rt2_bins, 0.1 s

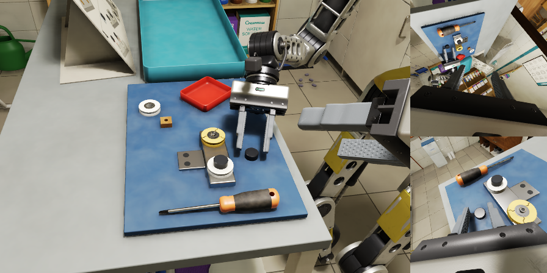R 423 7 42, 39 70 -60, 87 -49 0, 40. L 484 263 292, 33 -79 -51, 75 -12 65, 60. Camera 703 488 530, -27 -71 -65, -94 33 2

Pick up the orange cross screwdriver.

0 130 132 133 125 132 119 163 129 128 127 135 118 125 116
